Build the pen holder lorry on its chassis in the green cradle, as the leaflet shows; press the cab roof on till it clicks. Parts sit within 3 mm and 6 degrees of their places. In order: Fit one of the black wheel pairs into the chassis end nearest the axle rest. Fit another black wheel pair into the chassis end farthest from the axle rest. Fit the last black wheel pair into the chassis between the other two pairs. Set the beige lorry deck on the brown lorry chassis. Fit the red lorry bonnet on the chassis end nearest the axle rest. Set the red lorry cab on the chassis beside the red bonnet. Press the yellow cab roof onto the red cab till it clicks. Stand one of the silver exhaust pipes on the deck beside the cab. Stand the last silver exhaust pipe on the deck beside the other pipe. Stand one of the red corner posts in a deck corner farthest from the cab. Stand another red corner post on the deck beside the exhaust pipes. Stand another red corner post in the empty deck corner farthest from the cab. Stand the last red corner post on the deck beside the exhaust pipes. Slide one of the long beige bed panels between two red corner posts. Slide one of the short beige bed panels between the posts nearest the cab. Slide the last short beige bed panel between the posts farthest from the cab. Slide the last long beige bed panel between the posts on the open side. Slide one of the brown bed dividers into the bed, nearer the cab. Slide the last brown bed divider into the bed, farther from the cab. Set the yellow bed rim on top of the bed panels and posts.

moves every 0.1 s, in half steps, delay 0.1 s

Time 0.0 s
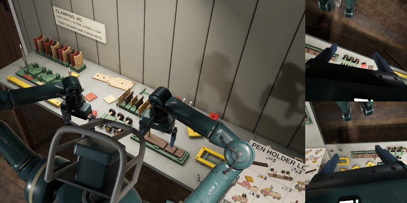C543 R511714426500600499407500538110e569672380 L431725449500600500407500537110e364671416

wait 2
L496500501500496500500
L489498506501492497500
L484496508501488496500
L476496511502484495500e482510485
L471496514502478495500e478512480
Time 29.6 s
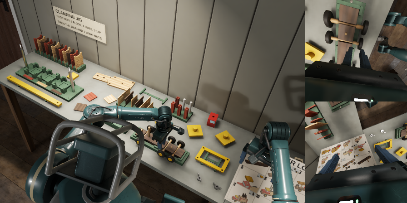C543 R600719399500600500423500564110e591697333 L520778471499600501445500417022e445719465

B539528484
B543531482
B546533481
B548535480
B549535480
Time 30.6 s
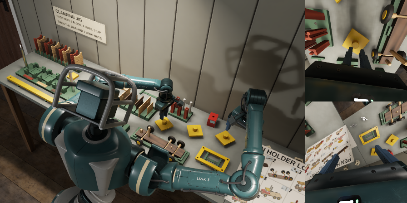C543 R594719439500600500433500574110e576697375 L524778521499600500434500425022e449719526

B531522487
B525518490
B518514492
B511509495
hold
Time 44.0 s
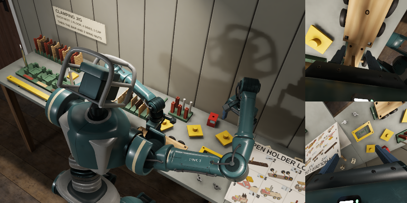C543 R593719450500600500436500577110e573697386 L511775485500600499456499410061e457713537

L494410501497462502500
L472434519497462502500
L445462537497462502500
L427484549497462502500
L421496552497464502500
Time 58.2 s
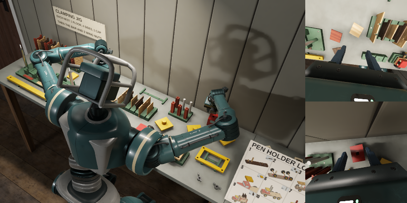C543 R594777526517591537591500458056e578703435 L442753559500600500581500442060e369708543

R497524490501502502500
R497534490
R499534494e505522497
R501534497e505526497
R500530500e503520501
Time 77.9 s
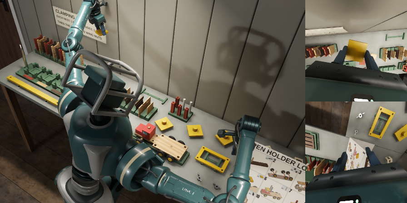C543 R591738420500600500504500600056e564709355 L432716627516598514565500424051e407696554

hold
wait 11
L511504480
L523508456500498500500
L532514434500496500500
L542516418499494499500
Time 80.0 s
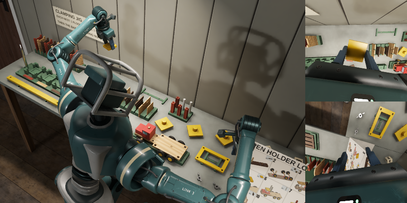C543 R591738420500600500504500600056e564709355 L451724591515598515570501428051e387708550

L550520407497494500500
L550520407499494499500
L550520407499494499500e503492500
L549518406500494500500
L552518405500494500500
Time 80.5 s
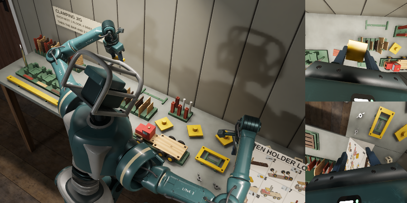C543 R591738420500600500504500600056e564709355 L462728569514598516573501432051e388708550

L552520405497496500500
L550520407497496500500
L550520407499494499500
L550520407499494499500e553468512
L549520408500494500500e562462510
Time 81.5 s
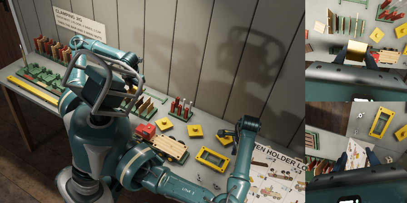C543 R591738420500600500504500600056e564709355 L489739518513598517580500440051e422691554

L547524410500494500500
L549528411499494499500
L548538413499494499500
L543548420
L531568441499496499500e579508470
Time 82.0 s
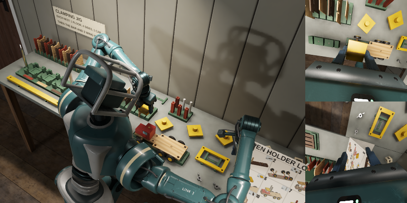C543 R591738420500600500504500600056e564709355 L502749494511598518583501444051e451686545

L518584467499494499500e556522482
L507576487
L501556499500498500500
L499530501
hold
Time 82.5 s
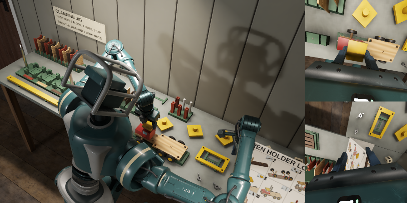C543 R591738420500600500504500600056e564709355 L504766490511598518584500446051e461691543

L500500500
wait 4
L501504501
L501508501499498499500
L500510500
L499510501
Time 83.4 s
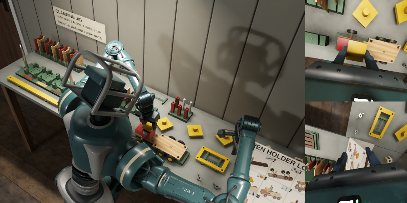C543 R591738420500600500504500600056e564709355 L504767490512598517585499447051e461692543

L500510500
L500510500
L500512500
L500514500
L500516500
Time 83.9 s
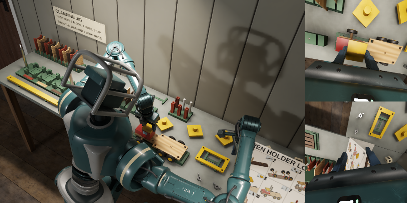C543 R591738420500600500504500600056e564709355 L504769490512598517585499447051e462693543

L500520500
L501520501
hold
hold
hold
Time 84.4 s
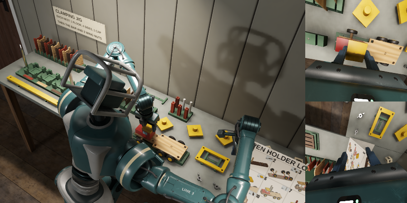C543 R591738420500600500504500600056e564709355 L504770490512598518585499447051e462694543

L500512500
L500506500
L500500500
L500496500499500501500
L500494500
hold
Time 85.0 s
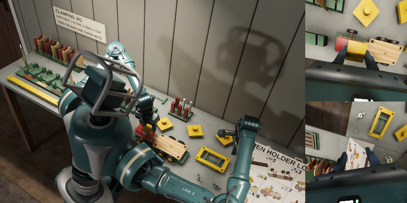C543 R591738420500600500504500600056e564709355 L504769490511598517585500447051e462694543

L500496500
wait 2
L500498500
L500500500
L500502500
L500500500500500500512
hold
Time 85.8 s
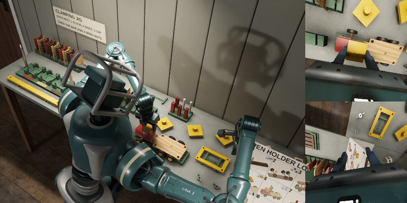C543 R591738420500600500504500600056e564709355 L504770490511598517585499447055e462694543

L500500500
hold
L500498500
L500484500
L500470500
L500464500
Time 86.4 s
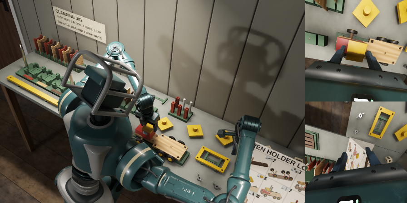C543 R591738420500600500504500600056e564709355 L504767490511598517585500447063e461692543

L499468499
L500480500
hold
L500500500
hold
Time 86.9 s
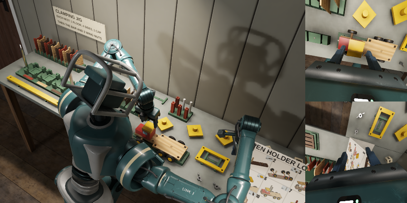C543 R591738420500600500504500600056e564709355 L504762490511598517585500447063e460690543

B500500499
B499499489
B497497472
B496495457
B495494454
B496495463
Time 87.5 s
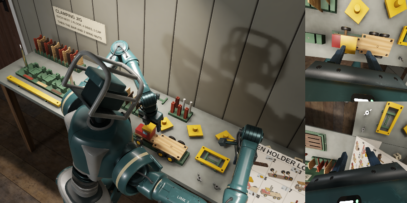C543 R589738402500600500515500599056e555709341 L510762481513598516579500438063e472690539

B498498481
hold
hold
hold
hold
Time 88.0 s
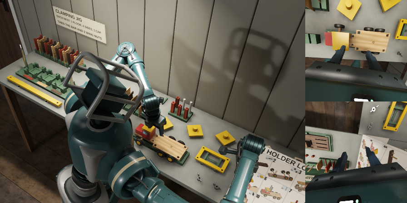C543 R588738397500600500519500598056e552709337 L512762479513598515576500436063e475690538

hold
L512492518502512501460
L524486539502524504500
L533488553502530504500
L537492561502534504500
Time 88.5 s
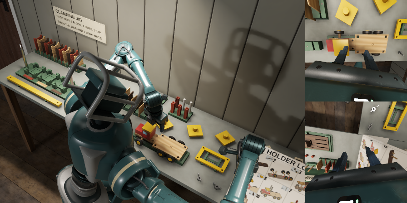C543 R588738397500600500519500598056e552709337 L516760486514598514566502425040e471692542

L539494565502538504500
L541496566501538506500
L542498565501538506500
L541500563502538504500
L539500565502538504500
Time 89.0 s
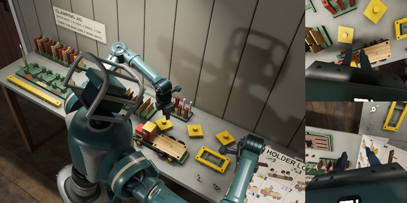C543 R588738397500600500519500598056e552709337 L528759505513599510533505406023e464698548

L539500565501538506500
L541498563501538506500e498508503
L541500563501538506500
L541500563501538506500
L538502564500538507500
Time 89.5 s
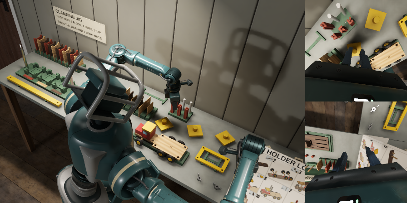C543 R588738397500600500519500598056e552709337 L538759521510599506502506400023e464701549

L539500565500538507500
L539502565500538507500
L539504562498538506500
L539508562498538506500
L539514562500538507500
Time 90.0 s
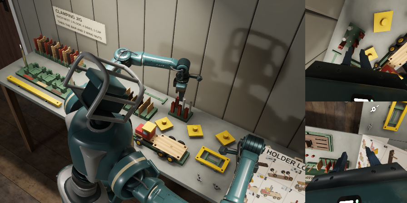C543 R588738397500600500519500598056e552709337 L549760538505600501467503406023e471706546

L534524556500536507500
L520536534498528506500
L508542513499520504500
L500528503
hold
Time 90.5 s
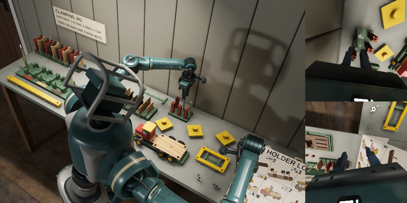C543 R588738397500600500519500598056e552709337 L554768546499600500447499415023e479711542

L500500500501500498500
L500500500
hold
hold
hold
L498514499
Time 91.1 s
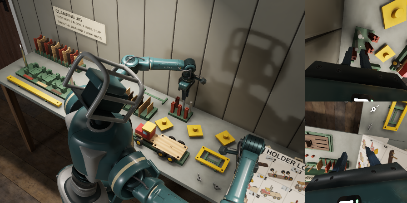C543 R588738397500600500519500598056e552709337 L554768546500600500447500415023e478711542

L496526499499500502500
L496532499
L500528500
L500518500
hold
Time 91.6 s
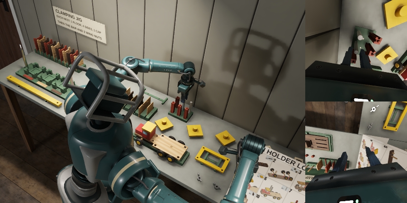C543 R588738397500600500519500598056e552709337 L553775546499600500447499415023e478715543

L500500500
L500500500500500500484
hold
hold
hold
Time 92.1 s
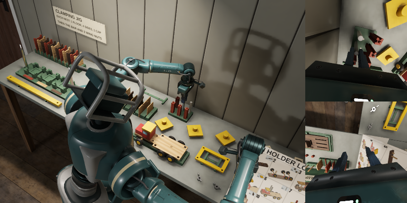C543 R588738397500600500519500598056e552709337 L553775546499600500447499415012e478715543

L500496500
L500478500
L500456500
L500430500
L500412497
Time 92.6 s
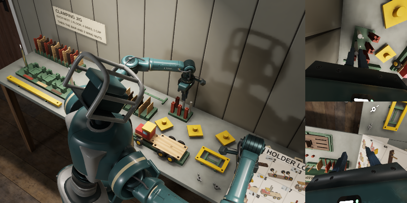C543 R588738397500600500519500598056e552709337 L553763546500600500447499415012e478711542

L498400496
L493406490
L474438461498500499500e473460510
L454474430
L443494418
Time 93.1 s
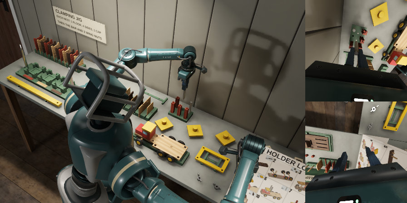C543 R588738397500600500519500598056e552709337 L548747538501600500446500416012e473700544

L443500415
L442502412
L442502412
L441502414
L441502414
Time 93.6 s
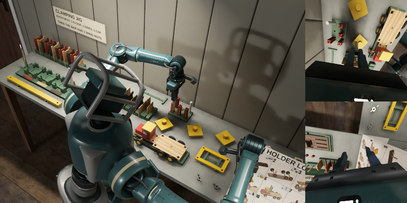C543 R588738397500600500519500598056e552709337 L532747515501600500447500416012e464698548

L442502412e491484499
L442502412
L442504412
L447512420
L464544447
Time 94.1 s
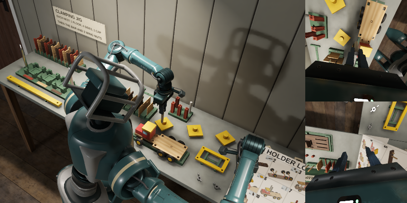C543 R588738397500600500519500598056e552709337 L517748492501600499447500415012e464694547

L484574474
L496574492
L498552499e505518503
L500526500
hold
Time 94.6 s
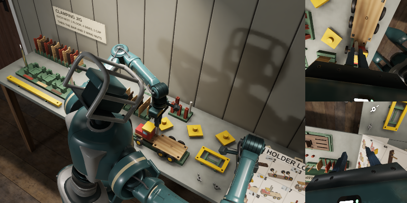C543 R588738397500600500519500598056e552709337 L514762489500600499447499415012e467700547

hold
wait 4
L499504502
L500508503502500501500
L499510502
L500510500
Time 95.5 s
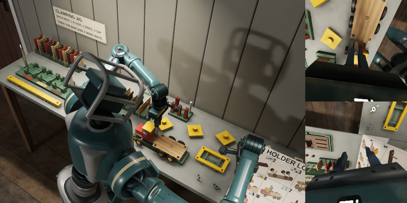C543 R588738397500600500519500598056e552709337 L514764489500600499447499415012e467700547

L500510500
L500508500
L500506500
hold
hold
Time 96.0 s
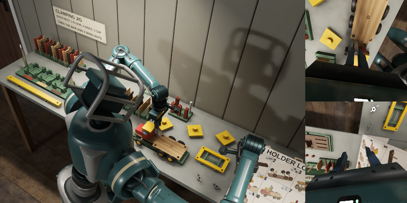C543 R588738397500600500519500598056e552709337 L514766489500600500447500415012e467701547

hold
L500504500
L500510500
hold
L500502500500500500510
hold
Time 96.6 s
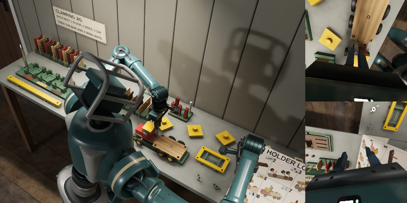C543 R588738397500600500519500598056e552709337 L514767489500600500447500415012e468702547

hold
hold
L500496500
L500480500
L503464502
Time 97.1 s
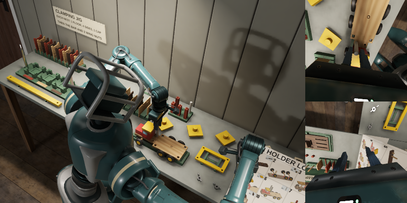C543 R588738397500600500519500598056e552709337 L514766489500600500447499416022e467701547

L517462517
L533468536
L551478556
L563488570
L569496576
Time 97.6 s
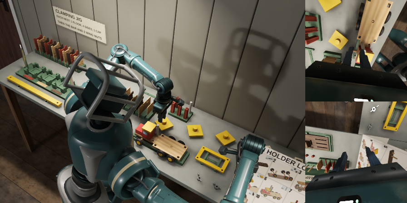C543 R588738397500600500519500598056e552709337 L523758498500600499447499415022e466700548

L569498576e515504493
L570500574
L570500574
L570502574
L571502576
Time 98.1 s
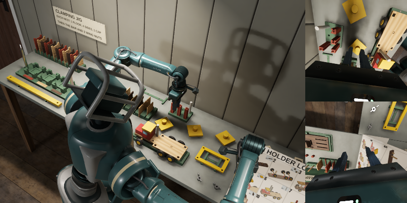C543 R588738397500600500519500598056e552709337 L542758519499600499447499415022e472703545

L571506576
L570512574
L563526567
L552538554
L531546532
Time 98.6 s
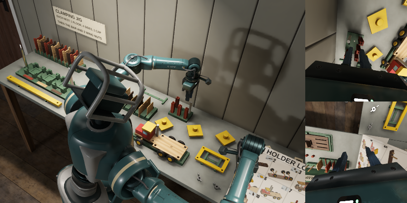C543 R588738397500600500519500598056e552709337 L559762538499600499447499415022e486709535

L512544511
L503526500
L501508498501500498500
hold
L500500500
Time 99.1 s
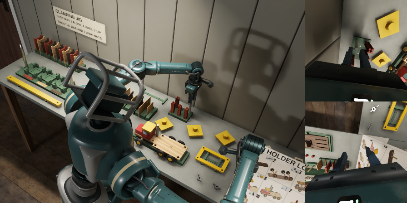C543 R588738397500600500519500598056e552709337 L562769541500600500446500416022e487712534

hold
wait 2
L500512500
L500524497
L498528499
L500524500
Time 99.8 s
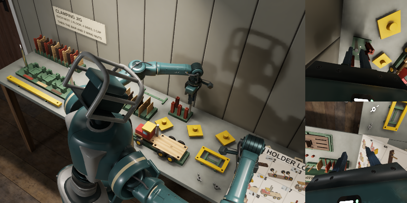C543 R588738397500600500519500598056e552709337 L562773540500600500446500416022e487714535

L500516500
hold
L500500500
L500500500500500500485
hold
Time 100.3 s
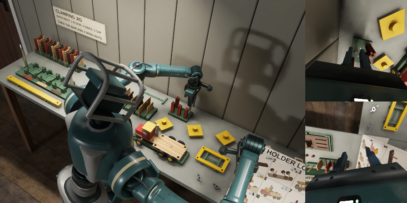C543 R588738397500600500519500598056e552709337 L562775540500600500446500416021e487715535

L500500500
hold
L500496500
L500476500
L500450500
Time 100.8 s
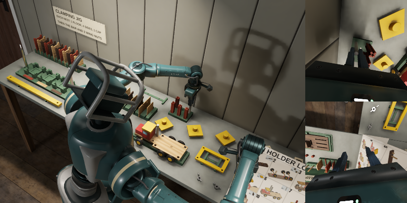C543 R588738397500600500519500598056e552709337 L562773540500600500446500416012e487714535

L500422500
L498404499
L496392495
L489392487
L472408467
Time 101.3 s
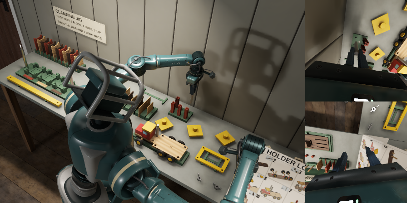C543 R588738397500600500519500598056e552709337 L561747539500600500446500416012e486702532

L454428447
L438456431e442462537
L430480423
L426496418
L426500415497500500500
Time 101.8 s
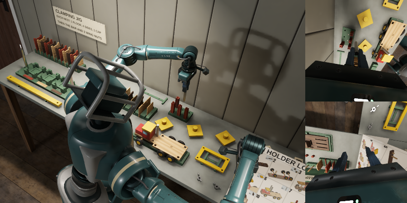C543 R588738397500600500519500598056e552709337 L545736521501600501446501416012e473693541

L426502415
L426502415
L426504415
L426504415e480482503
L426506415e487480498
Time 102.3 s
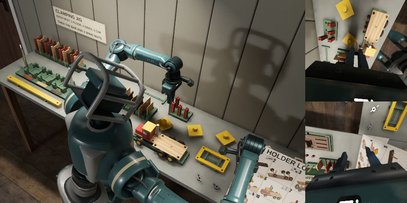C543 R588738397500600500519500598056e552709337 L525736499501600500446501416012e465690544

L428512419e493484495
L436536425
L447562437
L468588462
L489598485
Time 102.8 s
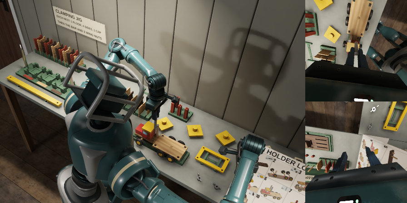C543 R588738397500600500519500598056e552709337 L509752481500600500446500416012e467691544

L498584496
L500558500
L500530500
L500510500
hold
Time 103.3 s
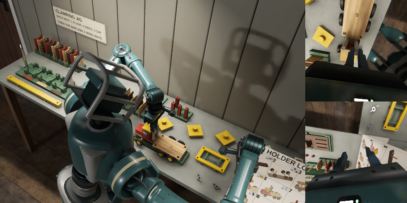C543 R588738397500600500519500598056e552709337 L509762481501600499446500416012e470697545

hold
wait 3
L500504500
L500508500
L500510500e502496497
L500510500
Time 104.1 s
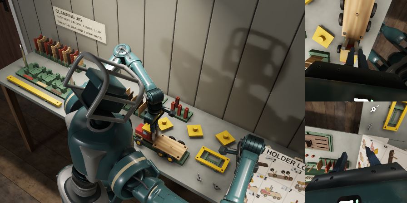C543 R588738397500600500519500598056e552709337 L509764481500600499446500416012e470697545

L500510500
L500510500
hold
hold
hold
L500506500
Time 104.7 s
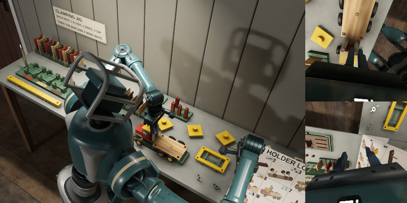C543 R588738397500600500519500598056e552709337 L509765481500600499446500416012e470698545

L500510500
hold
L500502500502500501510
hold
hold
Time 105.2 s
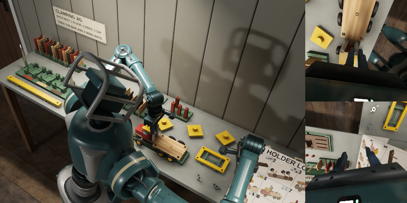C543 R588738397500600500519500598056e552709337 L509767481500600500446500416012e471698544

hold
hold
hold
L500496500
L500480500
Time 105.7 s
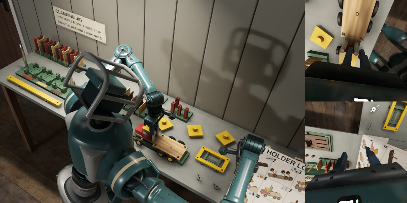C543 R588738397500600500519500598056e552709337 L509766481500600500446500416022e471698544

L502462504
L513460527
L526468556500500500505
L538480581
L545490596
